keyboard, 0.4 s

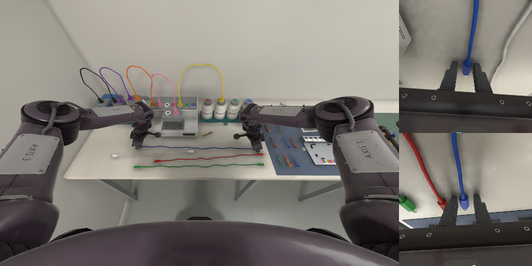R 333 660 405, 43 90 -1, 3 0 100, 26. L -359 660 421, -43 90 1, -2 0 -100, 26. Base. Head 0 52. Camera 673, 0 79 61, 100 0 0

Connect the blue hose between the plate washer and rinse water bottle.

R> x19 L> x18
